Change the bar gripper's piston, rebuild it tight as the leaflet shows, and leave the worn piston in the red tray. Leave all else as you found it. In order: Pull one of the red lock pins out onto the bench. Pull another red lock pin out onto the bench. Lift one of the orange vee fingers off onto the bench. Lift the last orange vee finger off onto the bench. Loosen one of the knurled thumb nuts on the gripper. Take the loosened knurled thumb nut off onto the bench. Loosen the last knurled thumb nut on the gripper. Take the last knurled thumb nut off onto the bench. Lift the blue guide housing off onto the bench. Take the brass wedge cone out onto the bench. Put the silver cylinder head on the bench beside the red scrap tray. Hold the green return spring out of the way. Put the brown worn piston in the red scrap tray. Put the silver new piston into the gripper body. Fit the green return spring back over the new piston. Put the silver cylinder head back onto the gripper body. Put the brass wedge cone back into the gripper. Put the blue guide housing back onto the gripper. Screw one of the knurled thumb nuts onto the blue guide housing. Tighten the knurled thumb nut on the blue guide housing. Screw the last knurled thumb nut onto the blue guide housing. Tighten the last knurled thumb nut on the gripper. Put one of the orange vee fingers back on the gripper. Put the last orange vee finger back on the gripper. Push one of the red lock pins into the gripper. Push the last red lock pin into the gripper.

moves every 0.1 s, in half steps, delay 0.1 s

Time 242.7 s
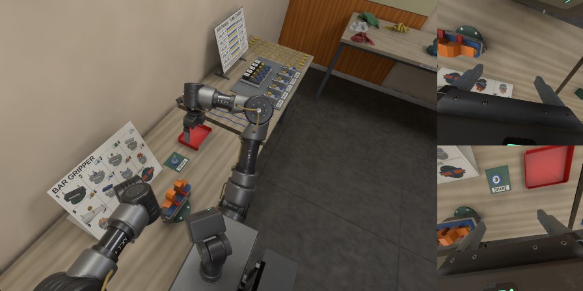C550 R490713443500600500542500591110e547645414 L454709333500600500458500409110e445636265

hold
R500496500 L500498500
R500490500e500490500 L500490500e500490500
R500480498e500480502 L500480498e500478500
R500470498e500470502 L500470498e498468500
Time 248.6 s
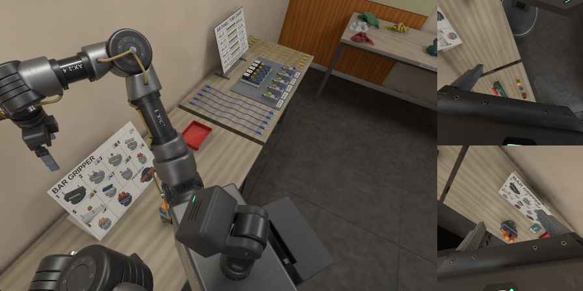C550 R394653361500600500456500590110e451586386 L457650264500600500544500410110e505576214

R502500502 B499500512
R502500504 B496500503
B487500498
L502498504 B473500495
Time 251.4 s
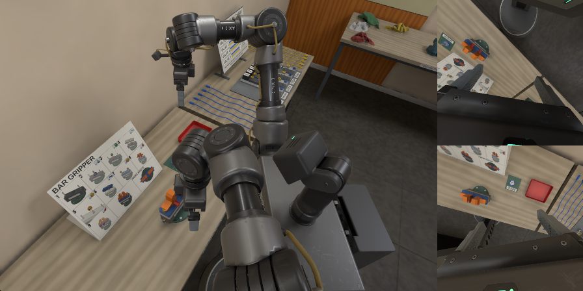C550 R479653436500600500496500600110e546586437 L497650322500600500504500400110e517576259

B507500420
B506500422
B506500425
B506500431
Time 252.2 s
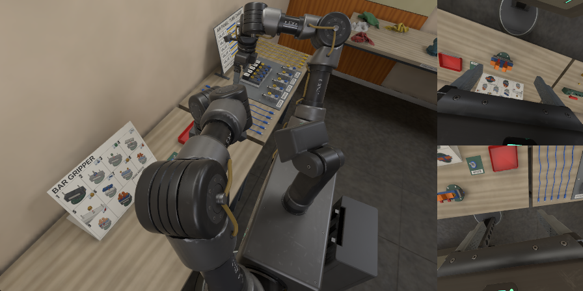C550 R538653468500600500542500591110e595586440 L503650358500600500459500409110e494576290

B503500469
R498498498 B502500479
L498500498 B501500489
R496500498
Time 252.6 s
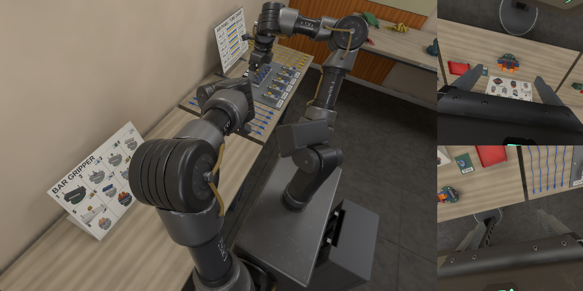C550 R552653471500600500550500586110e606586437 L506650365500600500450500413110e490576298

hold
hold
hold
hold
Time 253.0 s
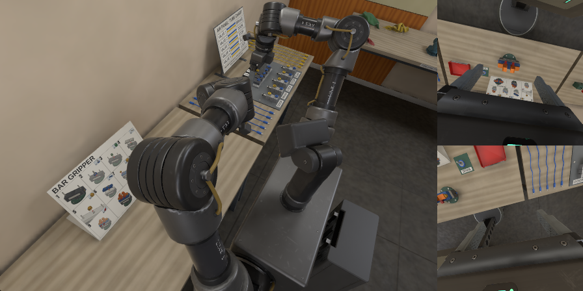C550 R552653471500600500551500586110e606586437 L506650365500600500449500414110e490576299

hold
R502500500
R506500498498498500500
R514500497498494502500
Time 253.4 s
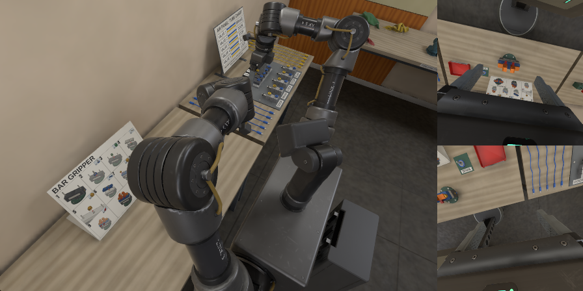C550 R552653471500600500551500586110e606586437 L506650365500600500449500414110e490576299

R522502499496492504500
R530504498494490504500
R534504498492486507500
R538506495493484509500e544512495
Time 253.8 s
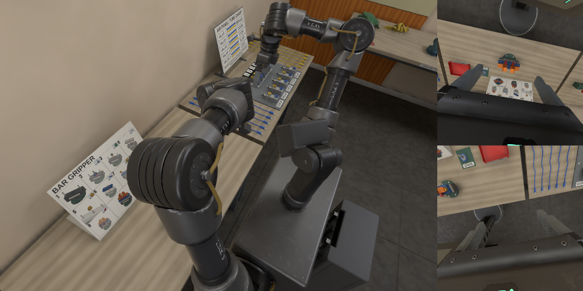C550 R556654471498600497546504589110e611587438 L506650365500600500450500414110e490576299

R544510491491482511500
R547514487489478511500
R547518485487474515500
R547522483487470517500
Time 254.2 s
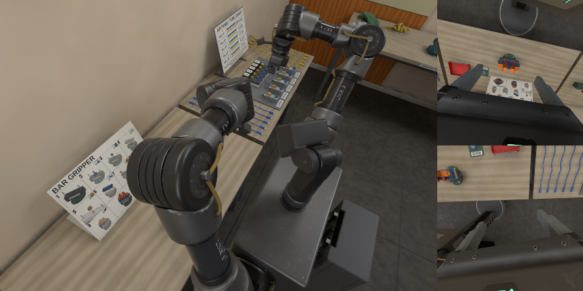C550 R567656469490599488530515594110e622591437 L506650365500600500449500414110e490576299

R547526479485466521500e560536498
R542532473486462523500
R538534467486458527500
R534538464486454531500
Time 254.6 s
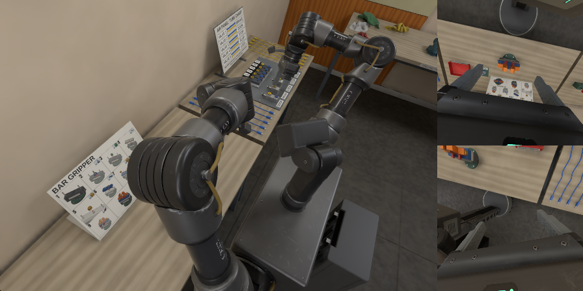C550 R576663464479594473500527596110e636600437 L506650365500600500449500414110e490576299

R525542458484452537500
R504554446477448542500
R476562435465450540500e522604557
R453560427454454537500e495612575
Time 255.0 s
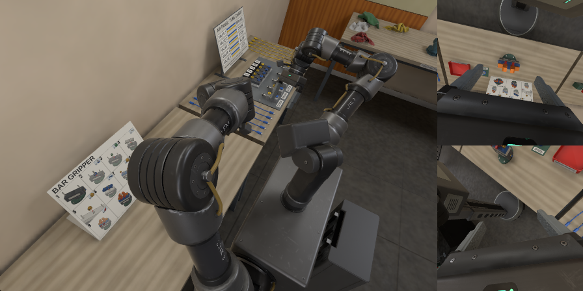C550 R580673454467580450457534584110e648615440 L507650365500600500449500414110e490576299

R445554422450454535500e477616578
R443550432460454537500e463616575
R441550452480462537500e458612563
R431552465497466538500e450602557
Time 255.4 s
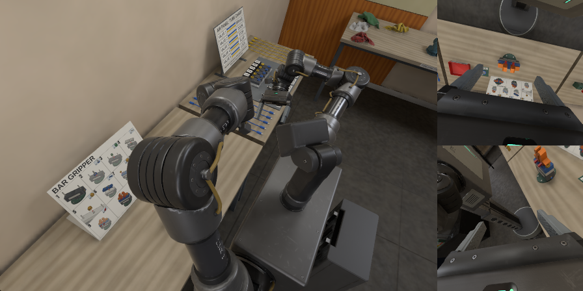C550 R568685439472551419423539551110e644640456 L506650365500600500450500414110e490576299

R426546469507466538500e433584553
R418538465511464537500e421570549
R415530462513464537500e413556544
R413524458516462535500e399536541
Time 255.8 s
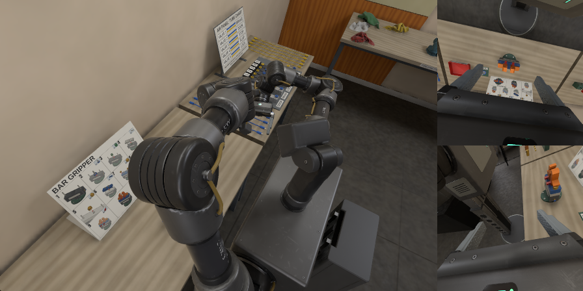C550 R551694431480547414405513529110e630659468 L506650365500600500450500414110e490576299

R417516455520460533500e388516538
R423508453524460532500e388498530
R427504455526460530500e387480522 Le500500500
R431502457528458528500e387460514
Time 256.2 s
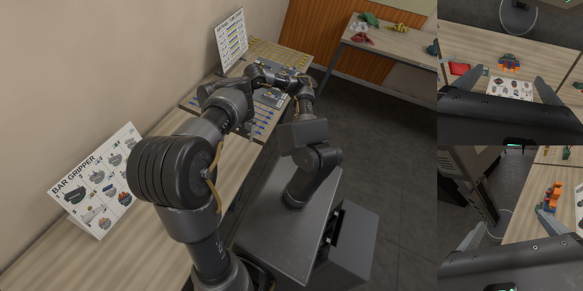C550 R534697422493557418401486498110e606664476 L506650365500600500450500414110e490576299

R439498460530460526500e392450505 Le504504498
R443494464532460526500e396440497
R450494471534462524500e405428488
R454494477536464522500e414420480
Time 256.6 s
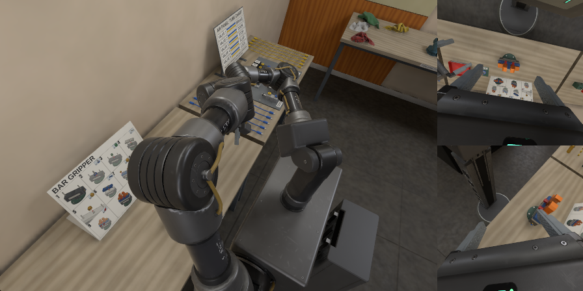C550 R521697414504574433411472464110e582654477 L506650365500600500450500414110e490576299

R461492483535466520500e424420473
R465490490535470518500e436420468
R470488496535472516500e445418464
R472488502535472514500e451420459
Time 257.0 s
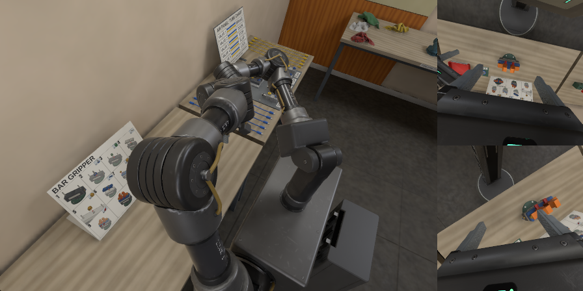C550 R513695411507589456427474437110e566637472 L506650365500600500450500414110e490576299

R474488506533476512500e461424457
R476486508531480512500e471430458
R481484509529482510500e477436459
R485484511525484508500e483444461
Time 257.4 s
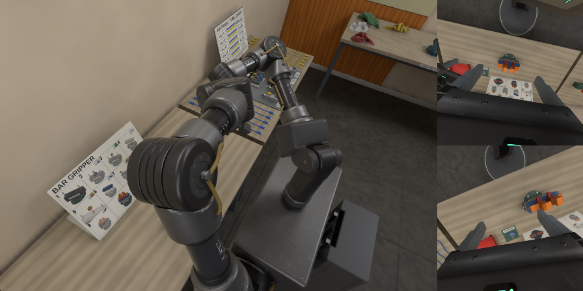C550 R508693412505597477440484422110e557621463 L506650365500600500449500414110e490576299

R487486513522486507500e487452463
R489488511518488505500e490460469
R491490509514492503500e492468474
R495490508512494503500e495476480
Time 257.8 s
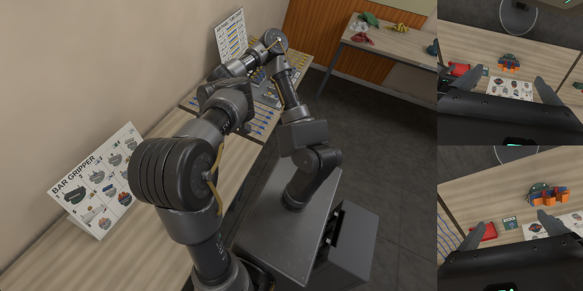C550 R505690415501600495450496413110e554610455 L506650365500600500450500414110e490576299

R496494506508496501500e497484486
R498496502504498502500
hold
hold
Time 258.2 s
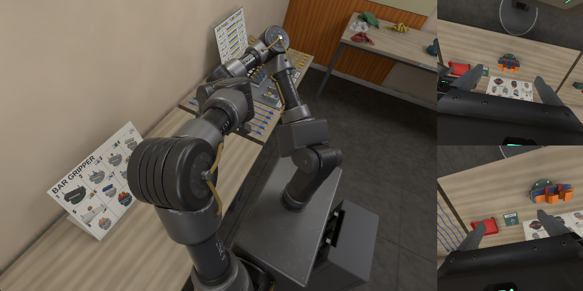C550 R504689416500600500452500412110e553606452 L506650365500600500449500414110e490576299

hold
L489514489500494500500
L477530480500482500495
L464548470500450500500
L458558465500418500482
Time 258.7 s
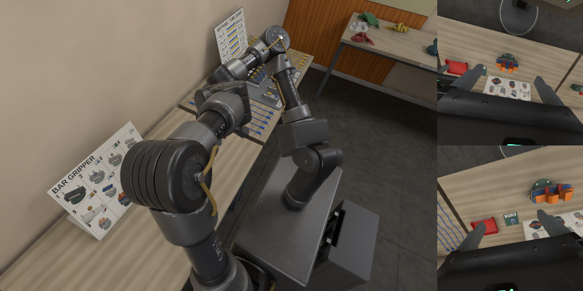C550 R504689416500600500452500412110e553606452 L504653363500600500455500411110e486578298

R493502490 L458564465500398500500
R491506481500500500494e483490483 L462560468500394500487
R484516469e470494478 L464560468500390500500
R479528457500500500472e454504477 L464560468500388500487
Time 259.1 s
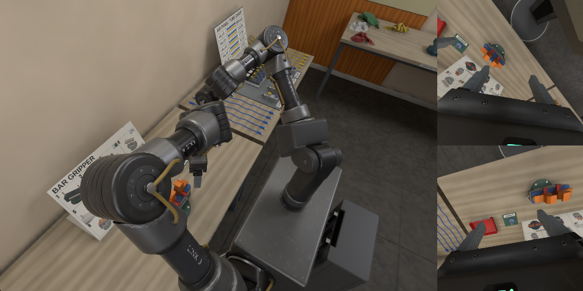C550 R503689414500600500453500412110e551605451 L495666356500600500521500402080e471585296

R472540446 L464562468500390500500e449536489
R468546440500500498465 L462562468500388500487e453536487
R466552438 L462562468500388500500e455540487
R468552438500500500470 L464562470500390500487e457540489
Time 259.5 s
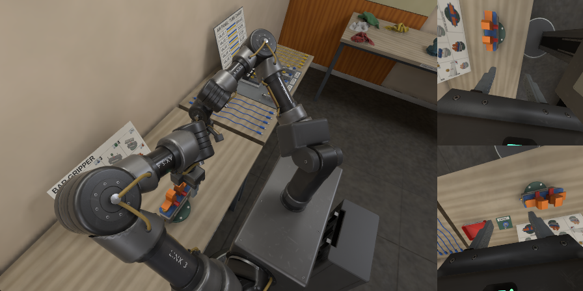C550 R497697403501600500453500412068e539608444 L488679349500600500587500450054e459593294

R470554438 L466562470500390500500
R470552442500500502489 L466560470500390502494
R470550444 L466562470500390502500
R473548450 L464564470500392500500e463544484
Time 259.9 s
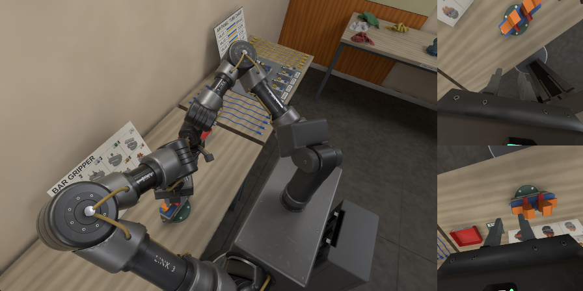C550 R490709390501600501452501412034e524614435 L480693343500600500596500529035e450603292

R479540461498500500500 L462568468500402500500e463546482
R486530475 L464568468500422500500e465548484
R493520484 L472558476500456500500
R495514490 L483542483500482502500
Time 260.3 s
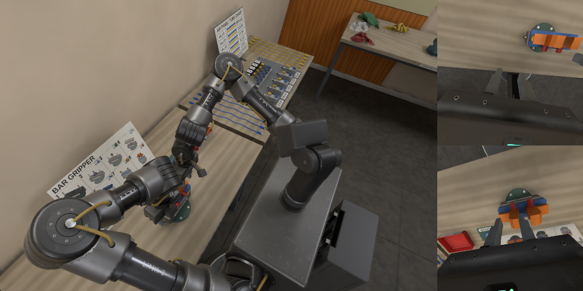C550 R486717382501600500452500412034e515621429 L473705337500600500559500581035e442613288

R498508496 L491524491
R502506498 L496514494
L498506498500502500500
hold
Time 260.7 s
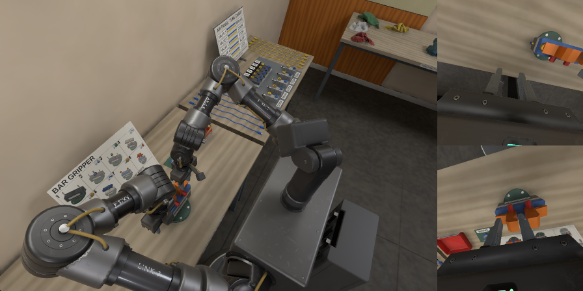C550 R485720380500600500452500412034e513623428 L469714334500600500547500588035e439618287

hold
R500516500
R500534500
R500548500502500502500
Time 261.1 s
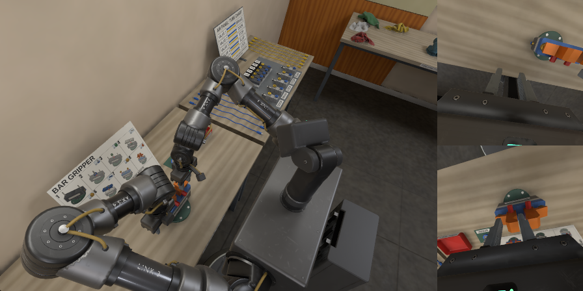C550 R485721380501600500452500412034e513624428 L469714334500600500548500588035e439618287

R500552500
R502554500500500500500
R502552500e486536499
R500546500e488530497
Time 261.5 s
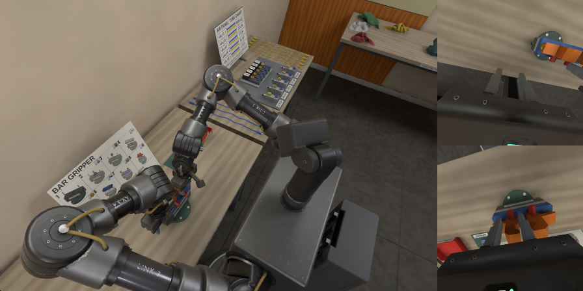C550 R485732380500600500452500412034e509632427 L469714334500600500548500588035e439618287

R500536500
R500524500
R500514500
hold
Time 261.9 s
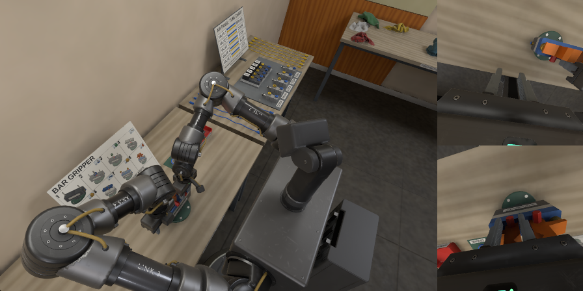C550 R485740380500600500452500412034e507638427 L469714334500600500548500588035e439618287

hold
R500498500500500500477
hold
R500500500
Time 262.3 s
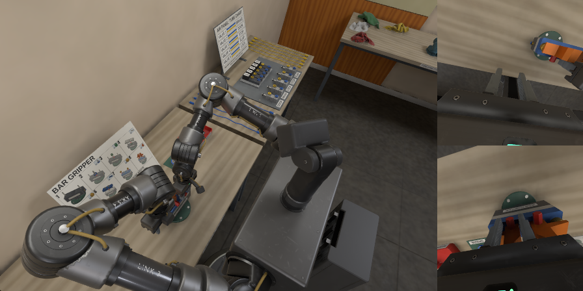C550 R485741380500600500452500412034e507638427 L469714334500600500548500588035e439618287

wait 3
R500500500500500500495
hold
hold
R519500491
R541500479 L502498504
